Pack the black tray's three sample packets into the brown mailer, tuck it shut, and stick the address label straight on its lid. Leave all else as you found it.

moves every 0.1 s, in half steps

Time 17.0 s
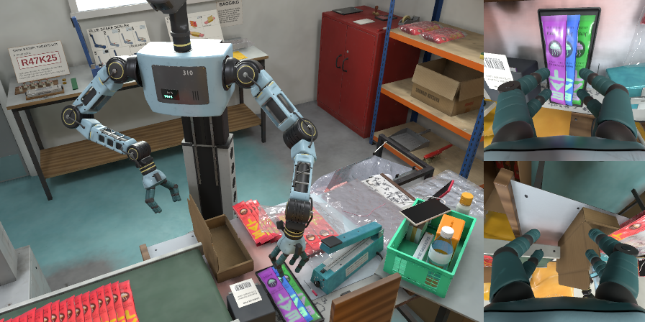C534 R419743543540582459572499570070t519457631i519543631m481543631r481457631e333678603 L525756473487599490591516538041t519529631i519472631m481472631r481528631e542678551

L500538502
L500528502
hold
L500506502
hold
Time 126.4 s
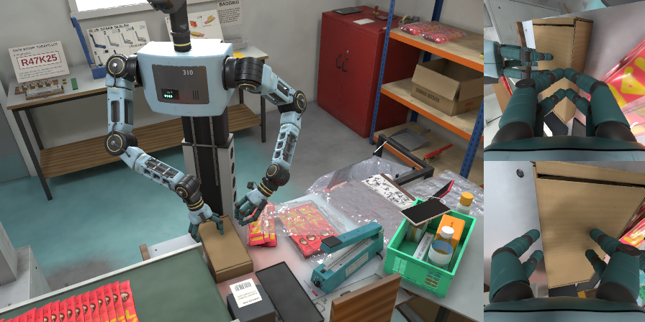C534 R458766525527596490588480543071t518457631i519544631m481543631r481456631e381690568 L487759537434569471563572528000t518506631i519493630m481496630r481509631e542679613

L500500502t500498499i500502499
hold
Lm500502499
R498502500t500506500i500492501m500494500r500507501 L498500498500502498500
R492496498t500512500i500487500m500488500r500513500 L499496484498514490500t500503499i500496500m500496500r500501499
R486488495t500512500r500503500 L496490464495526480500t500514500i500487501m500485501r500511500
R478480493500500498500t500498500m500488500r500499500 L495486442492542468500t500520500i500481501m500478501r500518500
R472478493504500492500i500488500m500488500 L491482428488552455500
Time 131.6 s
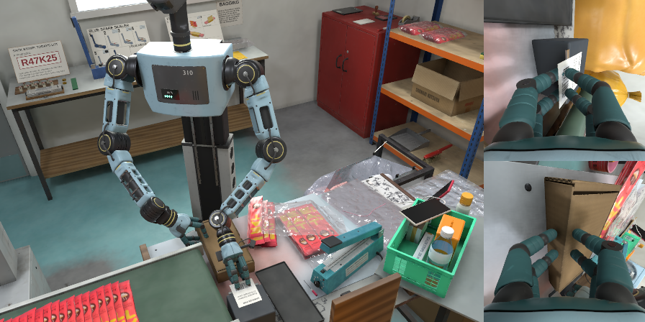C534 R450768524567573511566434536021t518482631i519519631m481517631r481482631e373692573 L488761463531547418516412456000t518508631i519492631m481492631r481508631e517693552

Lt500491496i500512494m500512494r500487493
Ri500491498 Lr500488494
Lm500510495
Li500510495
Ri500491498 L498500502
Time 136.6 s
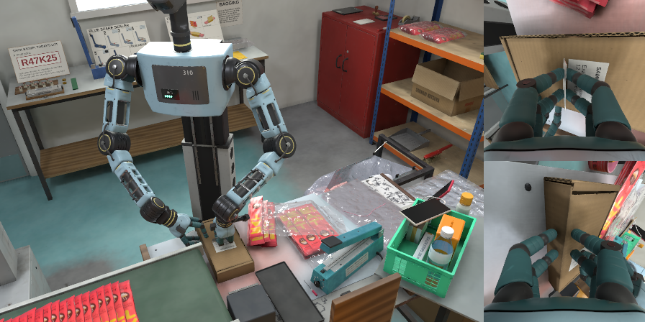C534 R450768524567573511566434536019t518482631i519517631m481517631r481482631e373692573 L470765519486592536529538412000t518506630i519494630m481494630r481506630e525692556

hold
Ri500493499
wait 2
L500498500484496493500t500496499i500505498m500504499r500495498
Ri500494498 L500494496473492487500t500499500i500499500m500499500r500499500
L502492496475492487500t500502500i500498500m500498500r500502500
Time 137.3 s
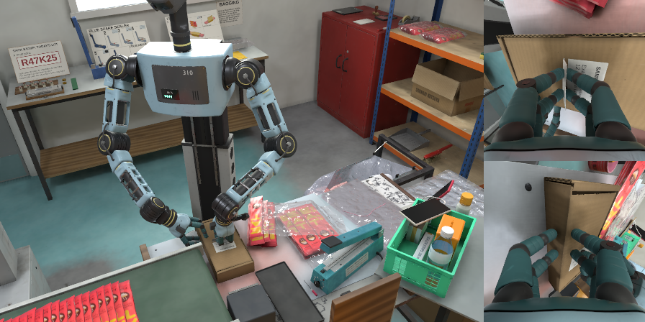C534 R450768524567573511566434536019t518482631i519517631m481517631r481482631e373692573 L470764519488595530531532411000t518506631i519493630m481493630r481506630e526692557

Lt500504500i500496500m500497500r500504500
L500498500t500512500i500490500m500490500r500512500
Lt500521500i500477500m500477500r500522500
Ri500494499 Li500474500m500478500r500518501
Lt500513500i500477498m500487500r500516501
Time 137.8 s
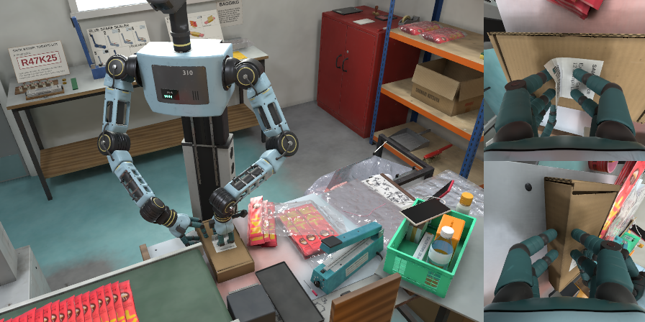C534 R450768524567573511566434536020t518482631i519518631m481517631r481482631e373692573 L470764518491597523535525409029t518522630i519477631m481474631r481520629e527692558

L502500504500500500500t500510501i500482498m500496500r500514501
L502500502t501509501m500501500r500513501
Ri500494498 L502496502498500498500i500495500r500512501
L500492504496500498500t500502501i500501501m500502500r500504501
L498490508494500498500t500491499i500516500m500512498r500488499
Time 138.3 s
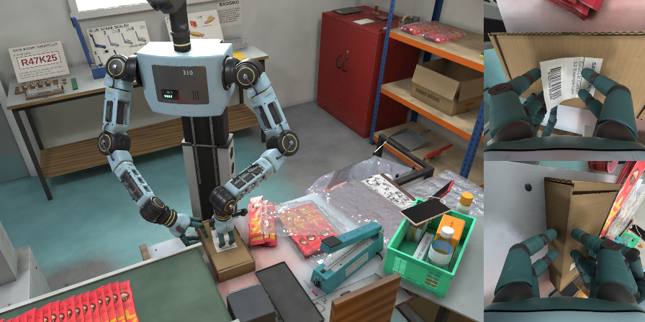C534 R450768524567573511566434536020t518482631i519518631m481517631r481482631e373692573 L470763518492597522535523409056t519532631i519460630m481471631r481532630e528691558

L495488514492500496500t500479494i500532494m500527491r500470491
L493490518488500495500t500471488i500544484m500539481r500457480
L493492520486500493500t500507502i500498502m500490502r500509502
L491490520484500493500m500477507r500523507
L493488520482500493500t500521507i500475509m500471508r500529508
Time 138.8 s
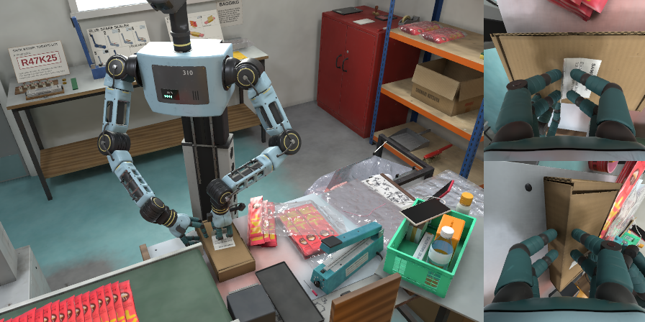C534 R450768524567573511566434536020t518482631i519518631m481517631r481482631e373692573 L469761521495599513535514408023t519522630i519483628m481483628r481517629e530691561

L498480508480500493500t500508502i500488503m500479504r500514503e507500516
L502474494478500493500t500502500m500486501r500504500
L511480477482500493500
L520490467m500497500r500498500
L517498471m500501500r500499500
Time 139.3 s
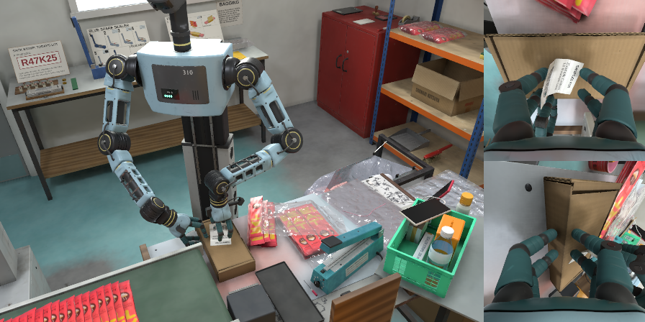C534 R450768524567573511566434536020t518482631i519518631m481517631r481482631e373692573 L471757519500600501536501407042t519529631i519471632m481461632r481530631e532691563

Lm500503500
Lm500505499
Lm500506499
Lm500506499
Lm500506500
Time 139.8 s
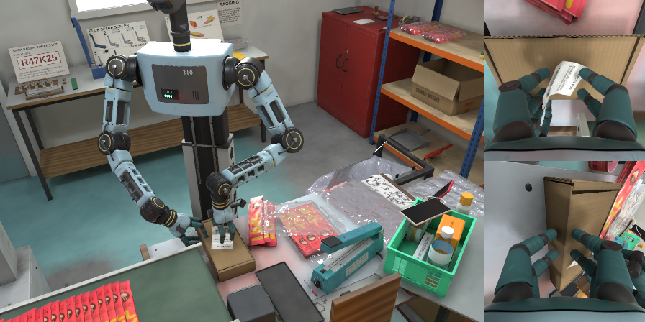C534 R450768524567573511566434536020t518482631i519518631m481517631r481482631e373692573 L472757517500600500536500407042t519529631i519471632m481467631r481529631e533690562

Lm500505500
hold
Lm500503500
hold
Ri500494499
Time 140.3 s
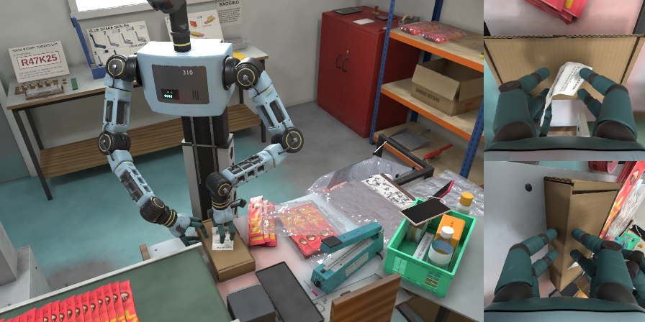C534 R450768524567573511566434536020t518482631i519518631m481517631r481482631e373692573 L472757517500600500536500407042t519529631i519471632m481472631r481529631e533690562

hold
Lm500499500
Lm500499499
Lt500495500i500506500m500501500r500495500
L498498502494510500500m500501500
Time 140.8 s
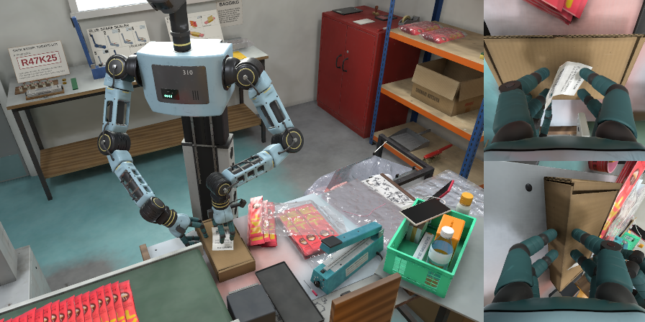C534 R450768524567573511566434536020t518482631i519518631m481517631r481482631e373692573 L472757517500600500536500407041t519529631i519471632m481472631r481529631e532690562

L496496504488520497500t500495500i500506500m500500501r500495500
L494496504482526497500t500495500i500506500m500499500r500495500
L492496506480530497500t500495500i500506500r500494500
L492496506478530497500t500495500i500506500
L494496508480532495500t500495500i500506500r500494500
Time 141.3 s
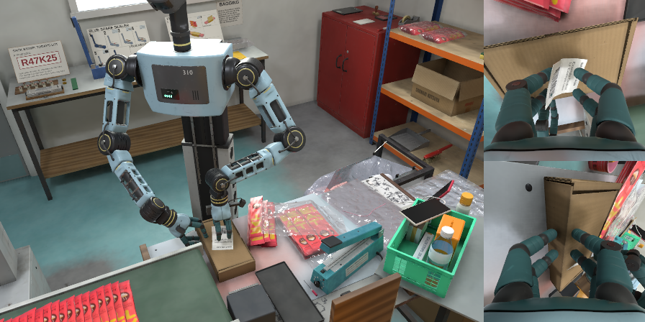C534 R450768524567573511566434536020t518482631i519518631m481517631r481482631e373692573 L471757517501599489519489402023t519520631i519481631m481472631r481521631e535689562

L494496508480532495500t500495500i500506500r500494500
L496498506480530497500t500495500i500506500r500494500
L498500508484522497500t500495500i500506500r500494500
L498500508t500495500i500506500r500494500
L500500508t500495500i500506500r500494500
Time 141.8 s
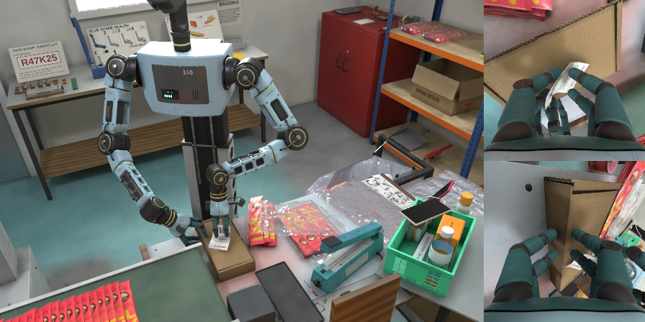C534 R450768524567573511566434536020t518482631i519518631m481517631r481482631e373692573 L470756518500597476500476403008t519513631i519489632m481472631r481513631e537688563

L500500508t500495500i500506500r500494500
L500502508t500495500i500505500r500494500
L500502510t500495500r500495500
Lt500498499i500505498m500504500r500497499
L500500508t500496497i500510495m500509498r500494496
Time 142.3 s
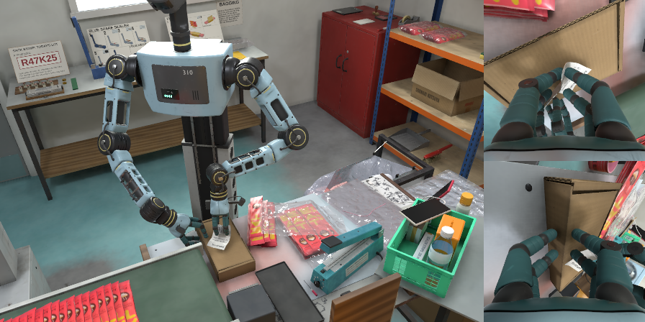C534 R450768524567573511566434536020t518482631i519518631m481517631r481482631e373692573 L470757520500597476500476403000t519507632i519493632m481473631r481505631e538688564

Ri500494498 Lt500493496i500515492m500514497r500490494
Lt500492496m500511497
Lt500494498i500509496m500504499r500497499
Lt500496499i500506498m500496501r500503502
Li500507497m500497501r500502502
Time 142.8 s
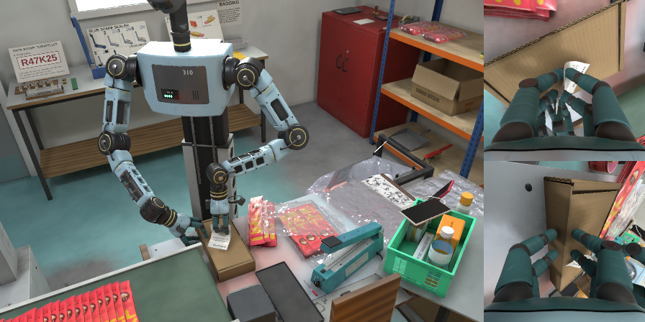C534 R450768524567573511566434536020t518482631i519518631m481517631r481482631e373692573 L470757520500597476500476403000t519507631i519495631m481483629r481499627e538688564

Li500506497m500497501r500502501
hold
hold
Lt500498499i500504499
Lt500499500i500501500m500501500
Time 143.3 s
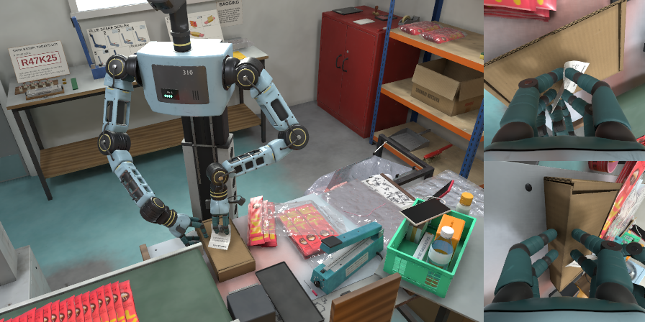C534 R450768524567573511566434536020t518482631i519518631m481517631r481482631e373692573 L470757520500597476500476403000t519507631i519495631m481480630r481500628e538688564

Lt500502500i500498500m500498500r500502500
Lt500504500i500496500m500496500r500504500
Ri500495499 Lt500505500i500496500m500497500r500505501
Lm500502500r500503500
Li500498500m500506500r500502500
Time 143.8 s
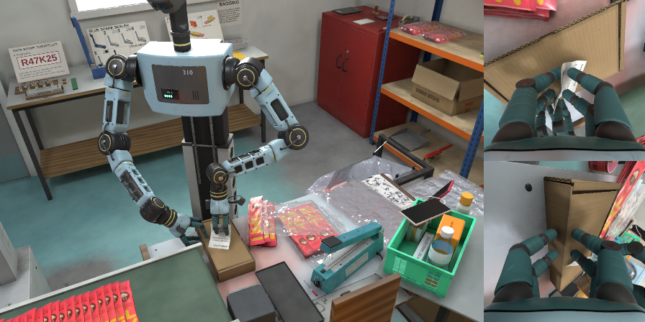C534 R450768524567573511566434536020t518482631i519518631m481517631r481482631e373692573 L470757520500597476500476403005t519512631i519491632m481478630r481504629e538688564

Lm500509500
Li500498499m500509499
hold
hold
hold
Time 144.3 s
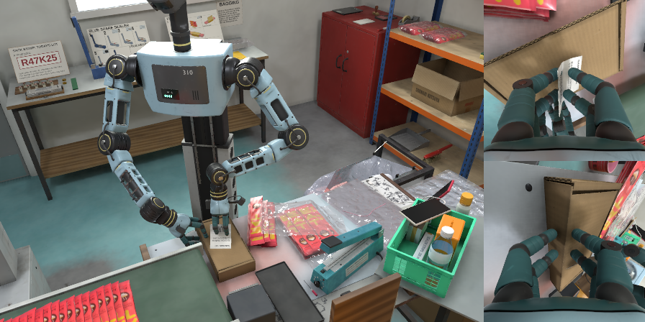C534 R450768524567573511566434536020t518482631i519518631m481517631r481482631e373692573 L470757520500597476500476403008t519513631i519489631m481488629r481505629e538688564

Lm500501500
Li500501500
Ri500494499
Lt500495500i500499500m500500502r500500502
hold
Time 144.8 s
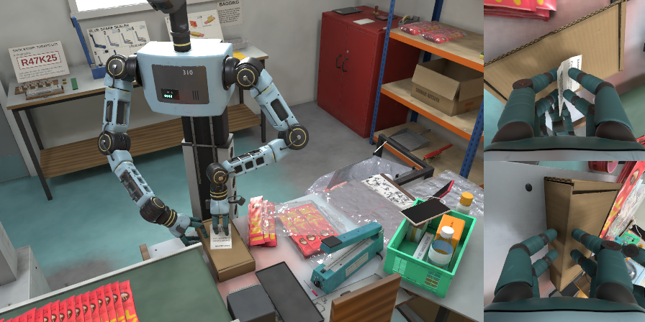C534 R450768524567573511566434536020t518482631i519518631m481517631r481482631e373692573 L470757520500597476500476403007t519512631i519489631m481488629r481505629e538688564

Lt500495500m500501502r500500502
Lt500495500m500503501r500499501
Lm500505500
Lm500505500
Lm500502499
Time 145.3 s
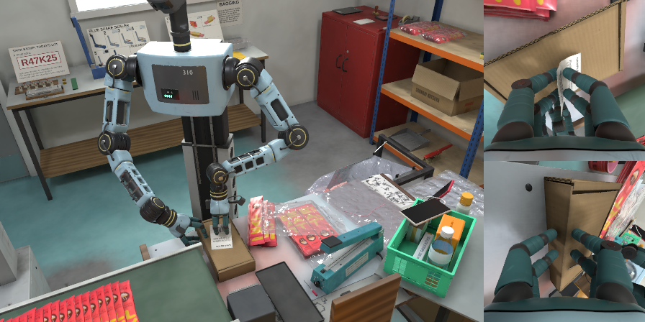C534 R450768524567573511566434536020t518482631i519518631m481517631r481482631e373692573 L470757520500597476500476403001t519505631i519488631m481491632r481506631e538688564

Lt500496498i500505498m500506497r500494497
Lt500493497i500510496m500510495r500489495
Lt500492496i500512495m500513494r500487493
Ri500494498
L500494502490494500500t500494497
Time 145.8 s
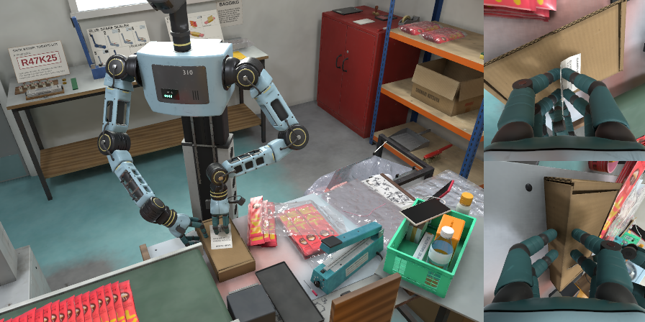C534 R450768524567573511566434536020t518482631i519518631m481517631r481482631e373692573 L470757520500597476500476403000t519502630i519490630m481492631r481504630e538688564

L500486504478484497500
L500478504466476494500m500512494
L498476502460472492500
L498476500458472492500
L498480498458472492500
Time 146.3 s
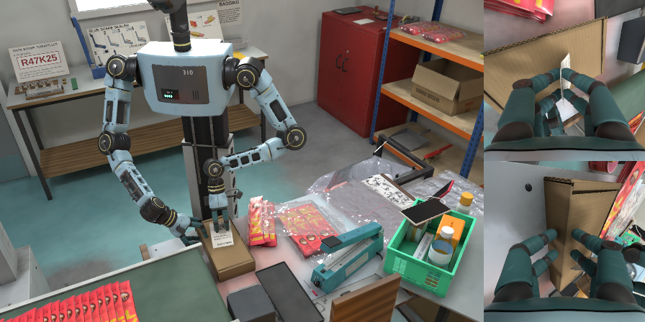C534 R450768524567573511566434536020t518482631i519518631m481517631r481482631e373692573 L470753520509590457513456411000t519502630i519490630m481493631r481504630e536690568

L500482496458472492500
L500482494458472492500
L502484494462474492500
L502486496468480492500
L500492498480486495500
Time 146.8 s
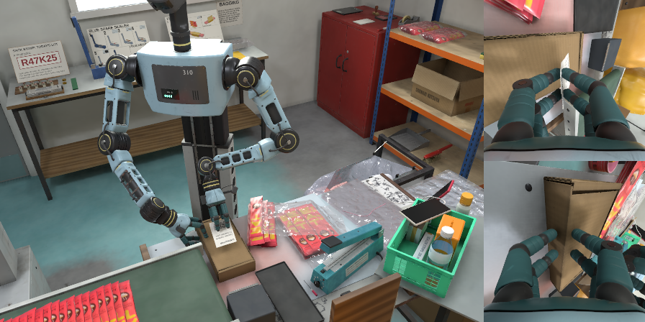C534 R450768524567573511566434536020t518482631i519518631m481517631r481482631e373692573 L471749518524574437525433430000t519502630i519490630m481493631r481504630e530694572

Ri500494499
L500498500
L500498500498500500500
hold
hold
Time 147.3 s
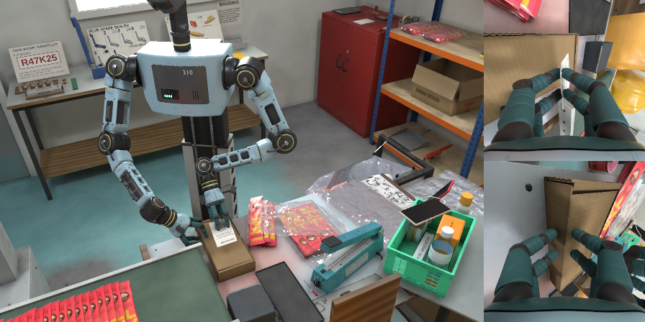C534 R450768524567573511566434536020t518482631i519518631m481517631r481482631e373692573 L471749517526571435527430434000t519502630i519490630m481493631r481504630e529695573

L502516510500504496500
L501534516502508494500
L499548520504508496500
L499550518508506498500
L497544514518502507500
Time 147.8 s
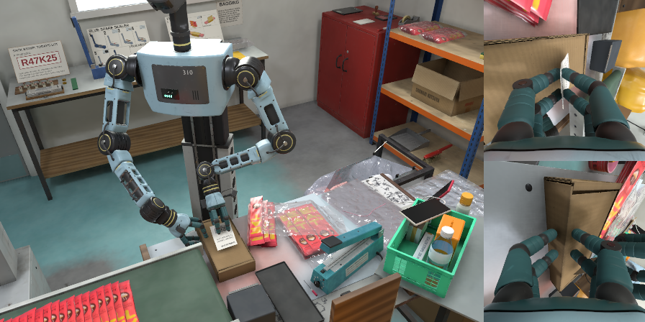C534 R450768524567573511566434536020t518482631i519518631m481517631r481482631e373692573 L471756520525572436522431431000t519502630i519490630m481493631r481504630e528695574

L498536510529500511500
L498528506537500516500
L498522502539500516500
L500514500537500516500
L500510500531500514500
